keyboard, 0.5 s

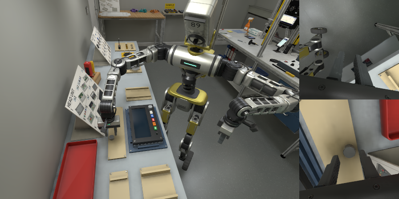R -182 737 564, 0 100 0, -98 0 -18, 40. L 376 612 457, 0 100 0, -66 0 -75, 21. Base. Camera 1645, 3 64 77, 100 -5 0

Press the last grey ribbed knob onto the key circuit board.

R> f27
